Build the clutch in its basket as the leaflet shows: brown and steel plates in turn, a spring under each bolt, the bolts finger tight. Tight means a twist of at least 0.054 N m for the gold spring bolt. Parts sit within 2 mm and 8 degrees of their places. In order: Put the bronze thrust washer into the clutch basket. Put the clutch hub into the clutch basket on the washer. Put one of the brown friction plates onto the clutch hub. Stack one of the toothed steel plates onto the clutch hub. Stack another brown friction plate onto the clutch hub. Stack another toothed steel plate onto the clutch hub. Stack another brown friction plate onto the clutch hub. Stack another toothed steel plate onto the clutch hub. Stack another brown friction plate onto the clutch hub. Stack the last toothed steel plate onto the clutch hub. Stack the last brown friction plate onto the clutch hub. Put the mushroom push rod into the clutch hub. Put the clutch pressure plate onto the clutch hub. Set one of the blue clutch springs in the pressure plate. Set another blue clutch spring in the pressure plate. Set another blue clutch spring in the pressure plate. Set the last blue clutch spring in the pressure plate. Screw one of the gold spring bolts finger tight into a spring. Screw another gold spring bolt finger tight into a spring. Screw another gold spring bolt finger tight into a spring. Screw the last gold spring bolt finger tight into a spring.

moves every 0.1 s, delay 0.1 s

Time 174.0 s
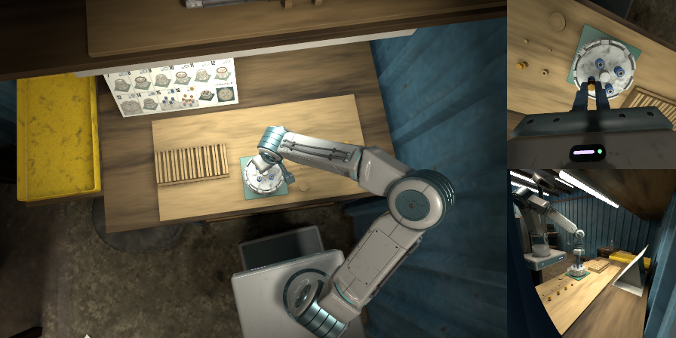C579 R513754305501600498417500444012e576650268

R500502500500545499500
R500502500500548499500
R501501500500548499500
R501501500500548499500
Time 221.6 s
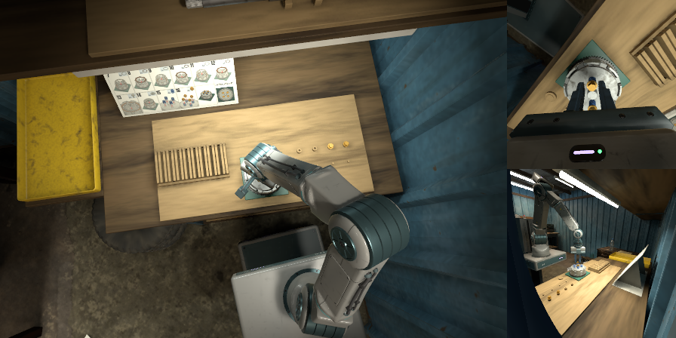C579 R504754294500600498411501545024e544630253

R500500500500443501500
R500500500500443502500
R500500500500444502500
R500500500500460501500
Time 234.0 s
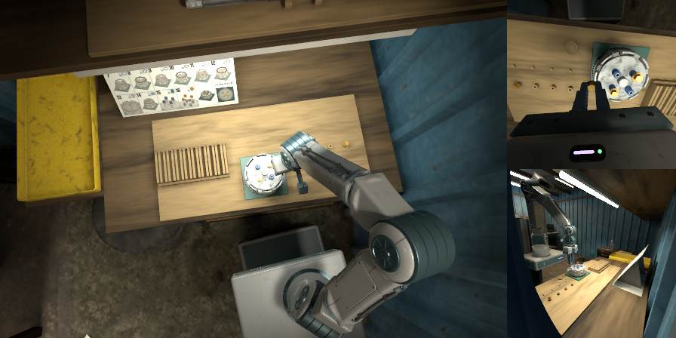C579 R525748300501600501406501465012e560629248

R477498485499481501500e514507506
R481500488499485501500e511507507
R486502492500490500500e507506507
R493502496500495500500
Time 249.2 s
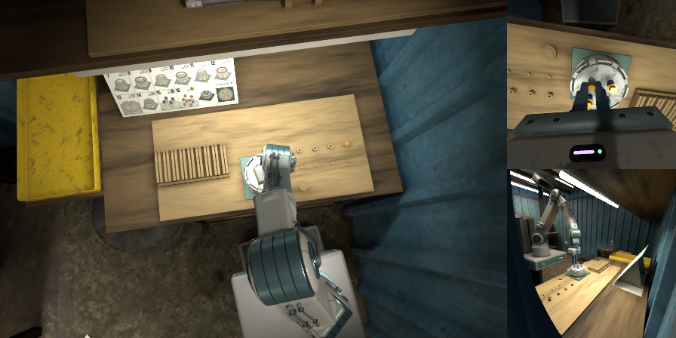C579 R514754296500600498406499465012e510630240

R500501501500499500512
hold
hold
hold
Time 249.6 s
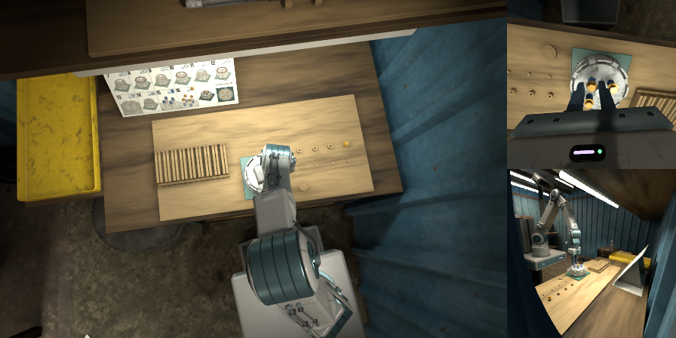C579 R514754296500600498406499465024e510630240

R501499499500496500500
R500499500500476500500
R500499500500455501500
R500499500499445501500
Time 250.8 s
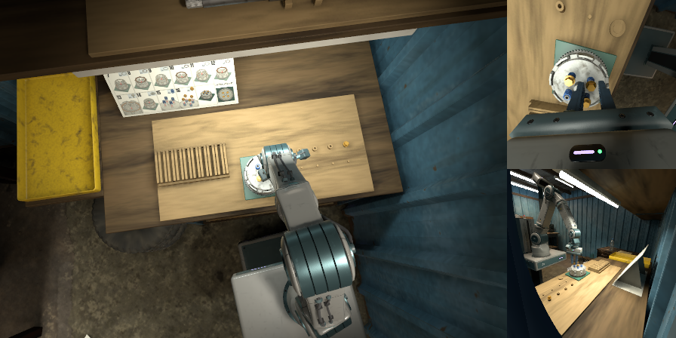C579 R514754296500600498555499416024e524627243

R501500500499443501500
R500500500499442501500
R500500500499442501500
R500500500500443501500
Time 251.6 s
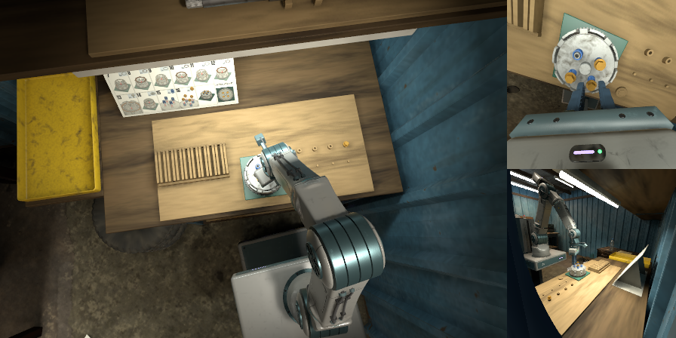C579 R514754296500600499570501571024e535627247

R500500500500443501500
R500500500500443501500
R500500500499443501500
R501500500499443501500
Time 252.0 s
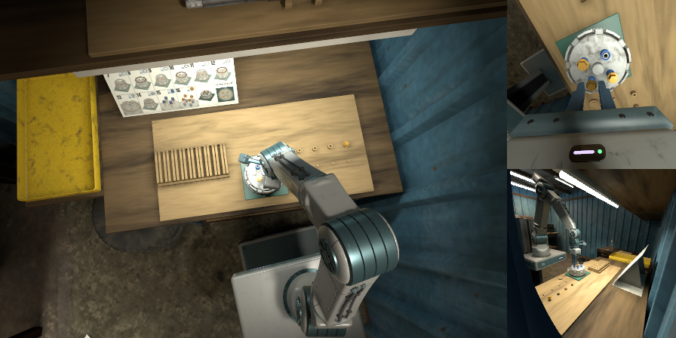C579 R514754296500600499505501600024e539628248

R500499500500443501500
R500499500500443502500
R500500500500443502500
R500500500500443501500
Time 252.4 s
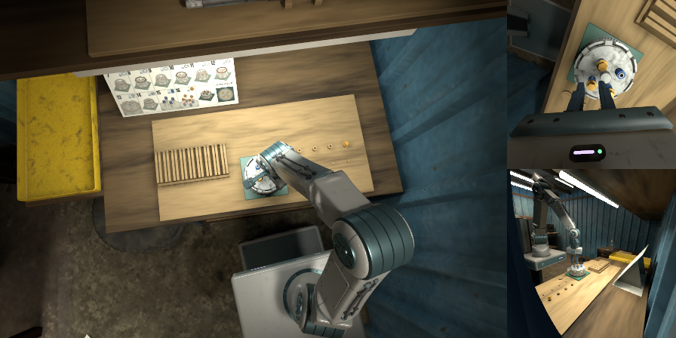C579 R514754296500600499429501571024e545629250

R500500500500443501500
R500500500500443501500
R500500501500446501500
R500500500500466501500
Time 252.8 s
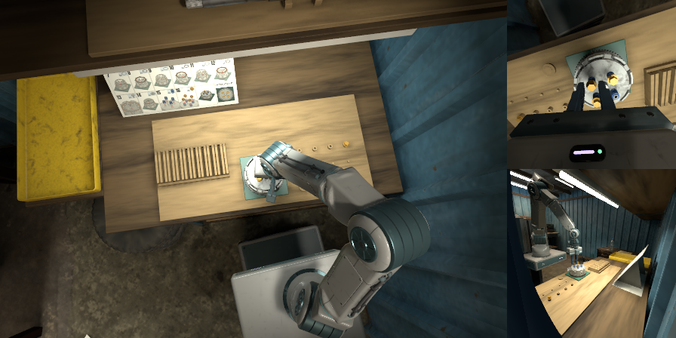C579 R514754296500600499400500495024e553631252

R500500500500487501500
hold
hold
R500500500500501500485
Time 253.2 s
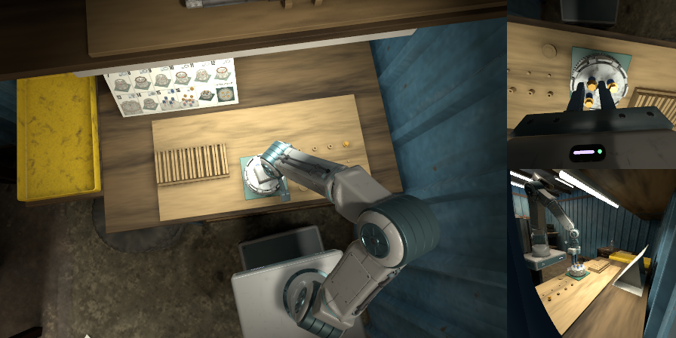C579 R514754296500600499407500464024e556632254

hold
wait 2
R500501500
hold
hold
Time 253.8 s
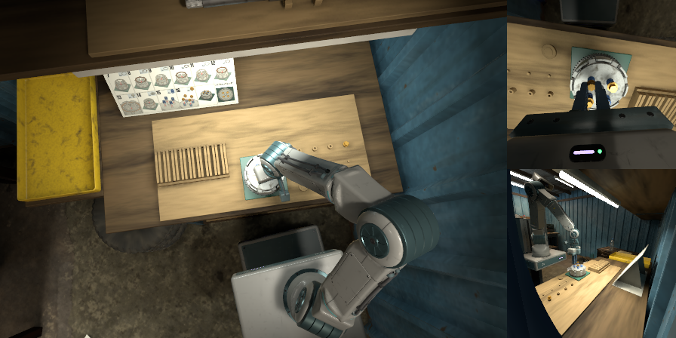C579 R514754296500600499406500465012e556632254

hold
R500502500500503500500
R500501500500519500500
R500501500500537499500
R500501500500546499500
R501501500500548499500
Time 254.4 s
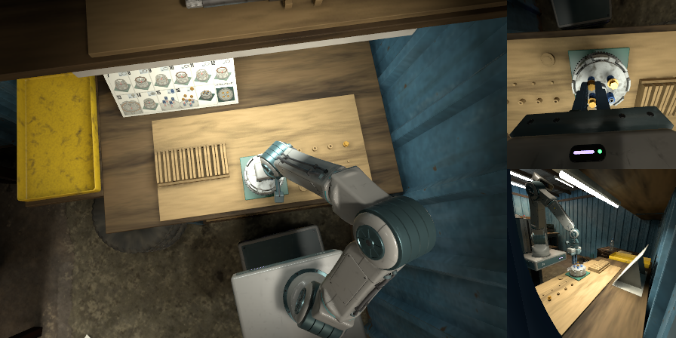C579 R514754296500600499400500490012e553631253

R501501500500548499500
R501501500500549499500
R500501500500548499500
R500501500500548499500
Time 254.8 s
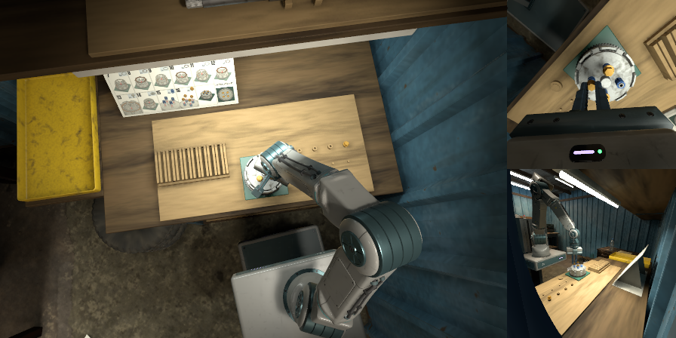C579 R514754296500600499418500557012e547629250

R500501500500548499500
R501501500500548499500
R501501500500548499500
R501501500500548499500
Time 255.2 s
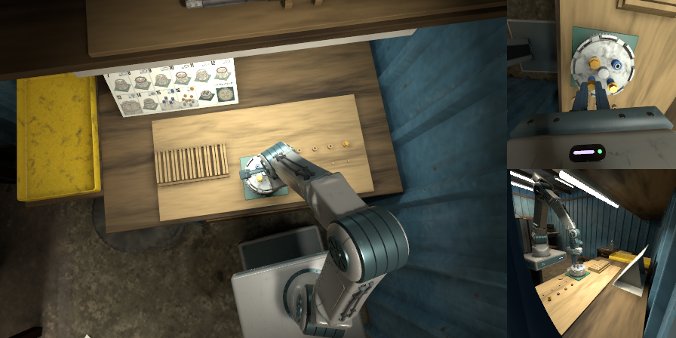C579 R514754296500600499473501596012e542628248

R500501500500548499500
R500501500500548499500
R501501500500548499500
R501501500500547499500
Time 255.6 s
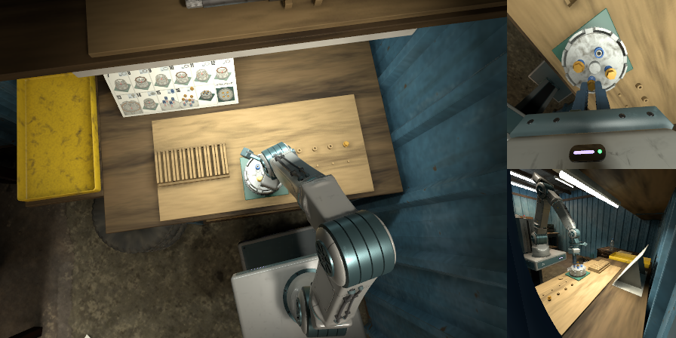C579 R514754296500600499550501587012e536627246

R501501500500547499500
R501501500500548499500
R501501500500548499500
R501501500500548499500
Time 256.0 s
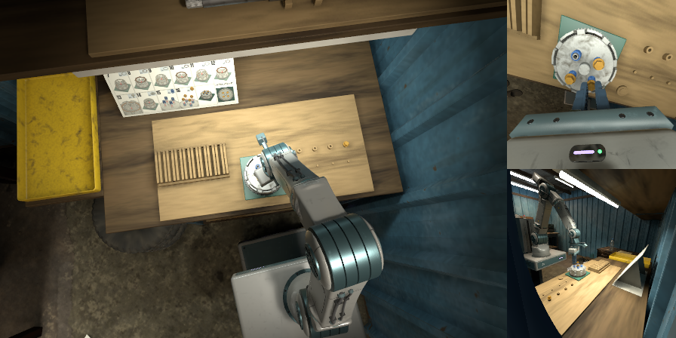C579 R514754296500600499594500535012e531627245

R501501500501548499500
R501501500501548498500
R501501500500547499500
R501501500500547499500
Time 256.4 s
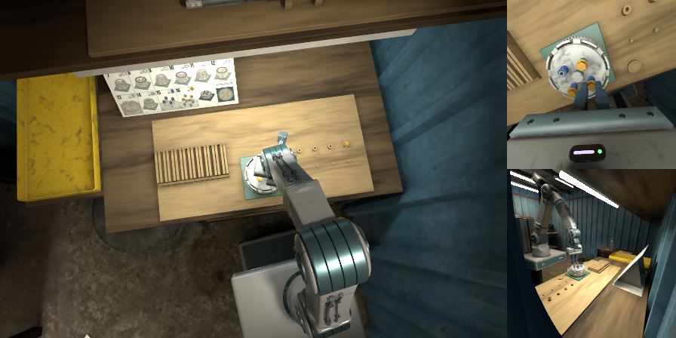C579 R514754296500600500597500475012e528627244

R502501500500548499500
R501501500500548498500
R501501500500548498500
R501501500501547499500
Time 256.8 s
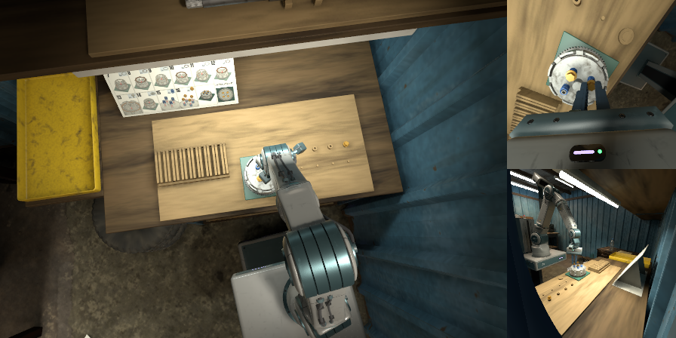C579 R514754296501600499551499414012e522627243

R501501500501547499500
R501500499500548499500
R501500499500548499500
R501501499501548499500
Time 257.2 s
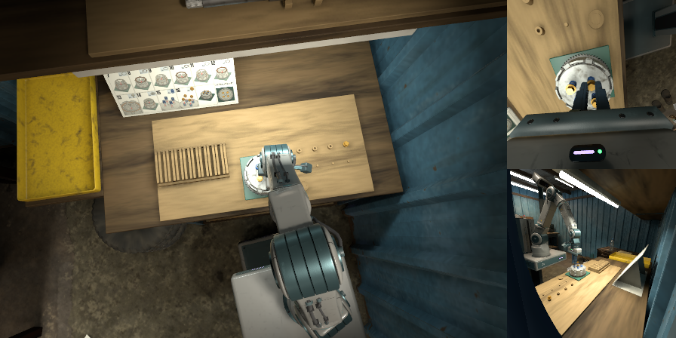C579 R514754296500600499492499400012e518628242

R501501500501548499500
R501500500500547499500
R501500500500547499500
R501501499500544499500
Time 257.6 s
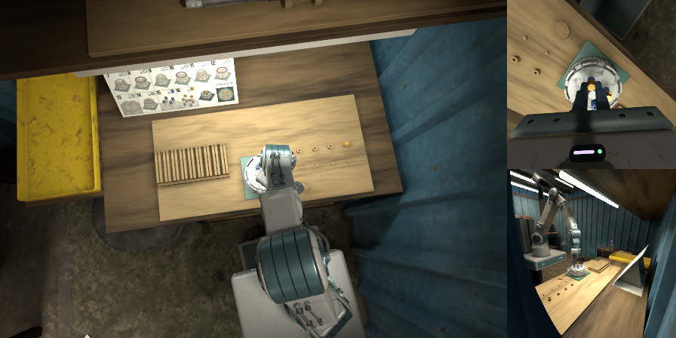C579 R514754296500600498430499429012e513629240

R501501499500528499500
R501501500500511499500
hold
hold
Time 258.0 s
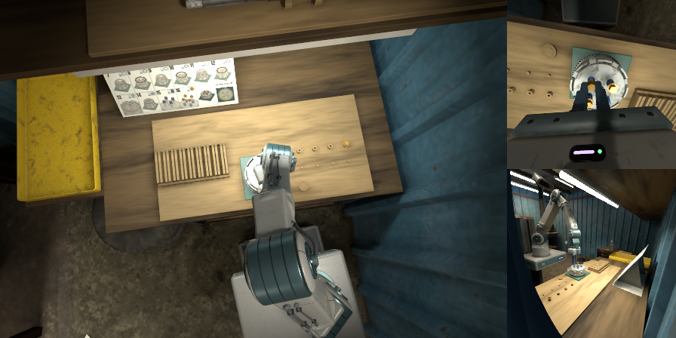C579 R514754296500600498407499464012e509630240

R501501500500499500512
hold
hold
hold
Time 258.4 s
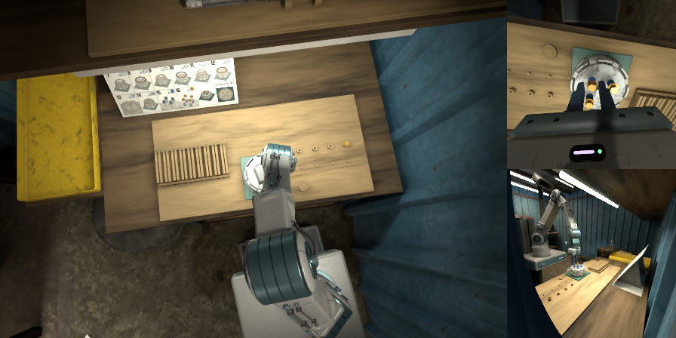C579 R514755296499600498407499464024e509630240

R499500499500496500500
R500499500500477500500
R500499500500455501500
R500499500499445501500
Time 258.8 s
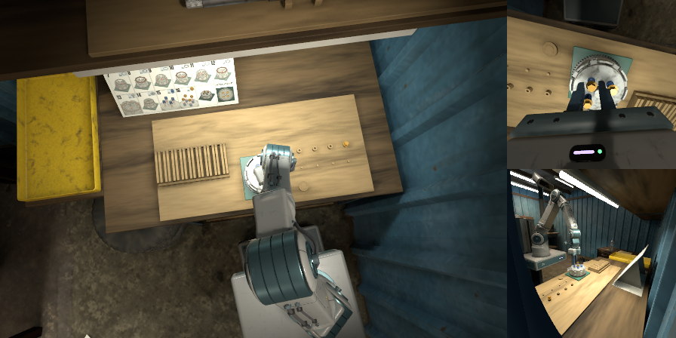C579 R514754296500600498412499452024e510630240

R500500500499443501500
R500500500499443501500
R501500500499443502500
R500499500500443502500
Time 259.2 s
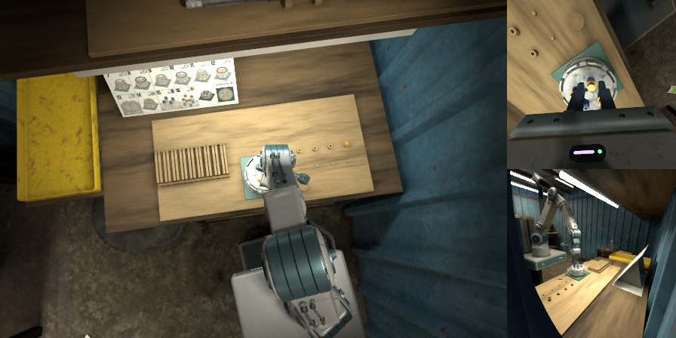C579 R514754296500600498486498401024e519628242

R500499500500443502500
R500500499499442501500
R500501500499443501500
R500500500499443501500
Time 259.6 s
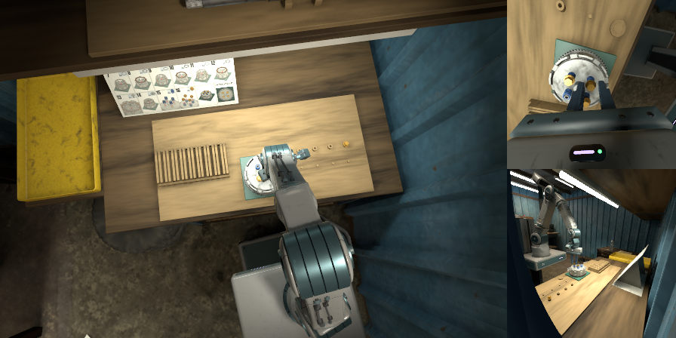C579 R514754296500600498564499423024e524627244

R500500500500443502500
R500500500500443502500
R500500500500443501500
R500500500500443501500
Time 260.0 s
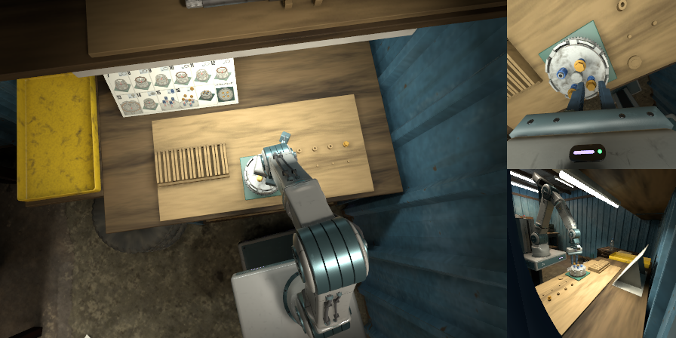C579 R514754296500600499599500486024e528627245

R500500500499443501500
R501500500499443501500
R500500500500442501500
R500500500500442502500
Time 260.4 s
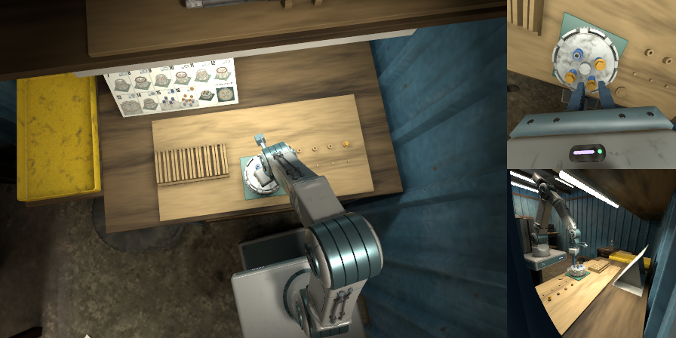C579 R514754296500600498577501564024e533627246

R500500500500443502500
R500500500500443501500
R500500499500443501500
R500500500500443501500
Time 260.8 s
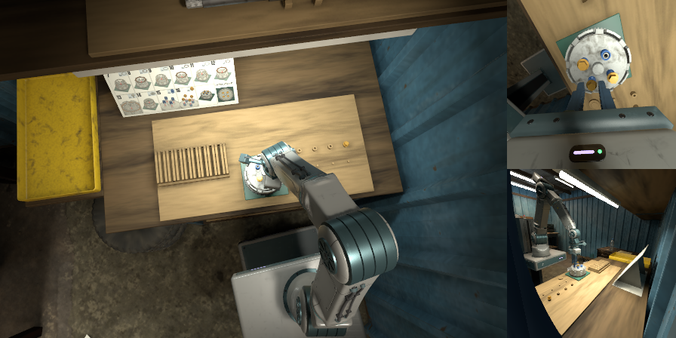C579 R514754296500600499504501600024e539628248

R501500500500443501500
R500500500500443501500
R500500500500443502500
R500500500500443502500
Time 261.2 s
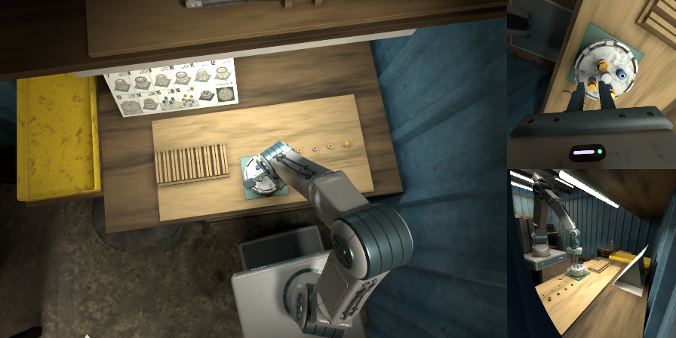C579 R514754295500600498428501570024e545629250

R500500500500443501500
R500500500500443501500
R500500501500447501500
R500500500500466501500
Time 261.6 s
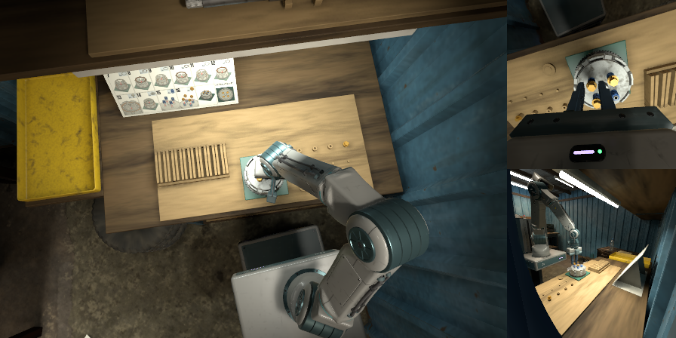C579 R514754296500600498400500493024e552631252

R500500500500487501500
hold
hold
R500500500500501500485
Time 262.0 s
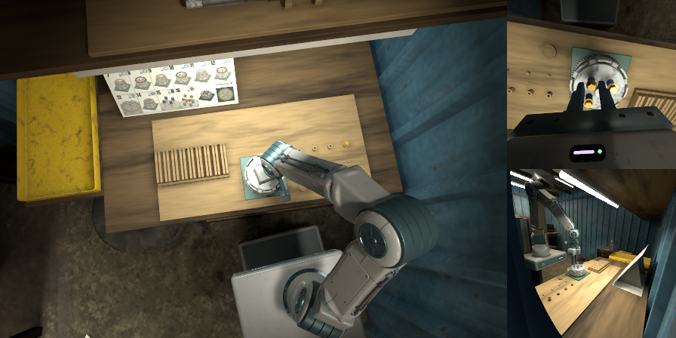C579 R514754296500600498407499463024e555632253

hold
R500500500500500500500
hold
hold
R500501500
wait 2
R500502500500503500500
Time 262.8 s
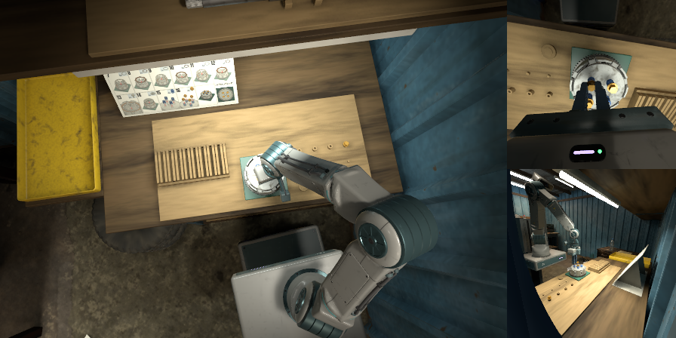C579 R514754296500600498407499464012e555632254

R500501500500519500500
R500501500500537499500
R500501500500546499500
R501501500500548499500
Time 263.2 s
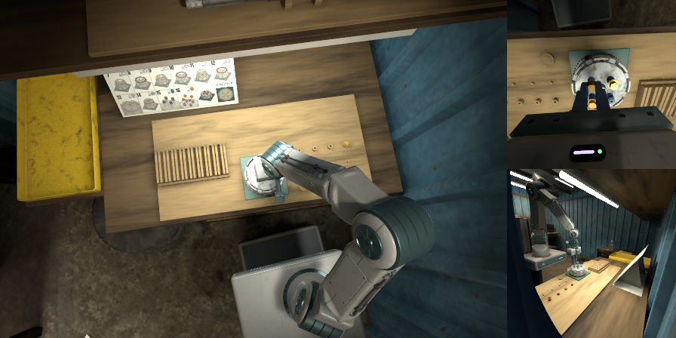C579 R514754296500600498401500490012e553631253

R501501499499547499500
R501501499499547498500
R501501499499548498500
R501501500500548498500
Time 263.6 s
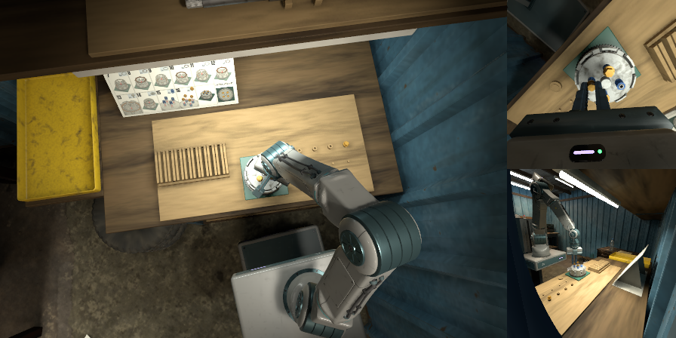C579 R514754296499600498416500555012e547629250

R501501500500547499500
R501501499500547499500
R501501499499548499500
R501501499499548499500
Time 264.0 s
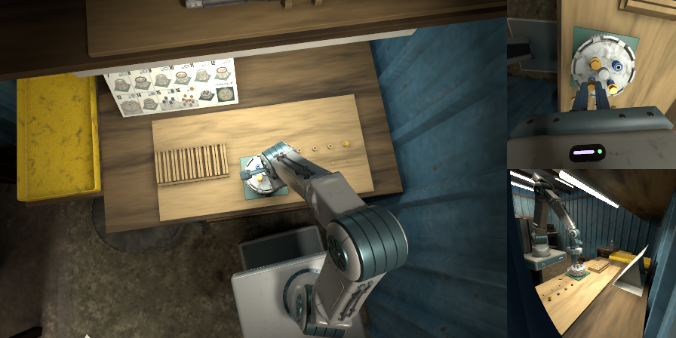C579 R514754296499600499471501596012e541628249

R500501500499547499500
R501501500499547498500
R501501500500547498500
R501501500500547499500
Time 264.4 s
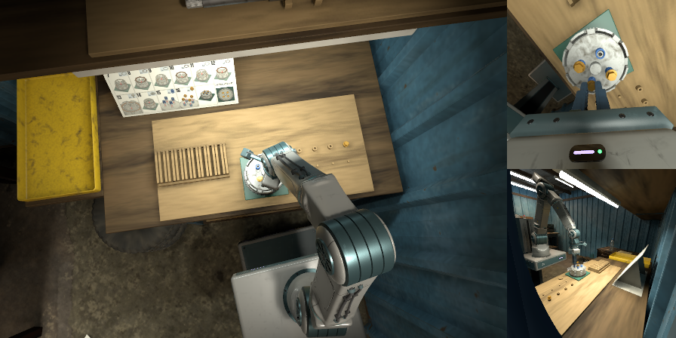C579 R514754296499600499539502592012e537627247

R501501500500547499500
R501501500500547499500
R501501499500547498500
R501501499500547499500
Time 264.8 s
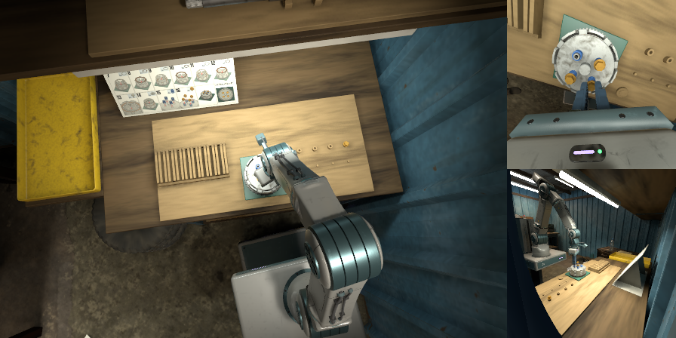C579 R514754296499600499589501546012e532627246

R501501500500547499500
R501500500500547499500
R501501500500547498500
R501501500500547498500
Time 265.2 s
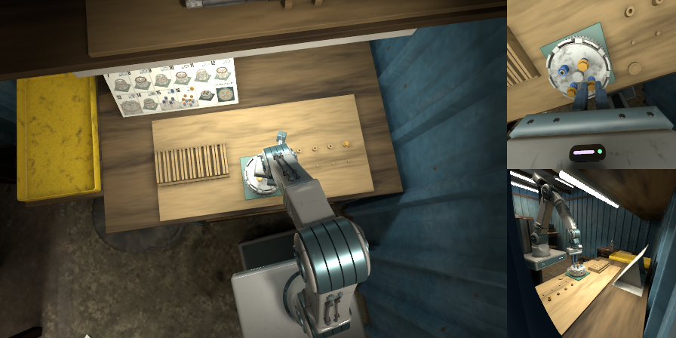C579 R514754296499600500598501479012e528627244

R501501500500547499500
R501501500500548499500
R501501500500548498500
R501501500501547498500
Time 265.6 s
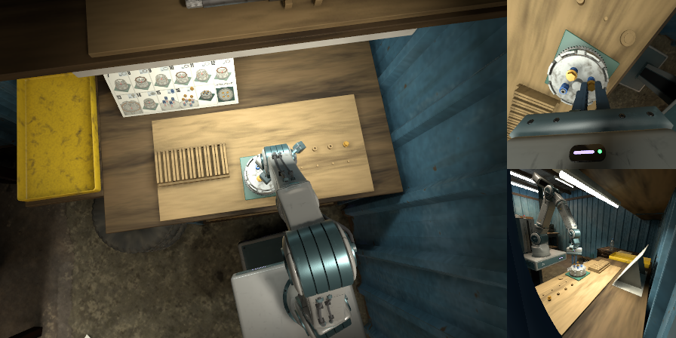C579 R514754296500600499562499421012e523627243

R501501500501547499500
R501501500500547499500
R500501500500547499500
R500501500500545498500
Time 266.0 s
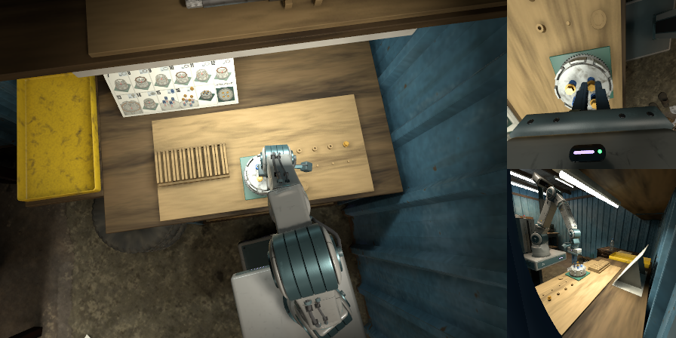C579 R514754296500600499497499400012e518628242

R501501500500541499500
R501501500501537499500
R501501500501533499500
R501500500500528499500
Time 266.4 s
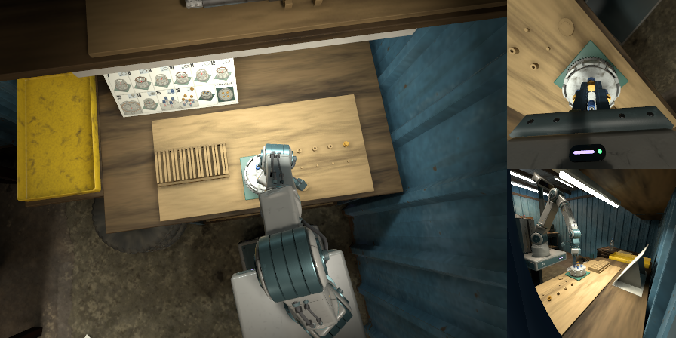C579 R514755296500600498440498420012e513629241

R500501500500524499500
R500501500500517500500
R500501500500511500500
R501501500500508500500
